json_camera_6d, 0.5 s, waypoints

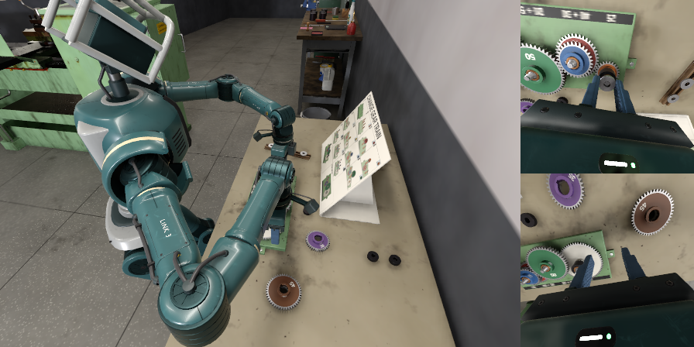R 44 155 695, 3 75 66, -16 66 -74, 50. L 79 -19 936, 4 75 66, 35 -63 69, 27. Base. Camera 687, -3 -75 -66
{"right": {"position": [0.044, 0.155, 0.695], "rotation": [0.986, 0.083, -0.142, -0.161, 0.655, -0.738], "gripper": 0.050}, "left": {"position": [0.079, -0.019, 0.936], "rotation": [-0.935, -0.209, 0.288, 0.354, -0.628, 0.693], "gripper": 0.027}, "base": [0.000, 0.000, 0.000]}

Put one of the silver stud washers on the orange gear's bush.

{"right": {"position": [0.044, 0.155, 0.695], "rotation": [0.986, 0.083, -0.142, -0.161, 0.656, -0.738], "gripper": 0.050}, "left": {"position": [0.079, -0.011, 0.943], "rotation": [-0.934, -0.209, 0.288, 0.354, -0.628, 0.693], "gripper": 0.000}, "base": [0.000, 0.000, 0.000]}
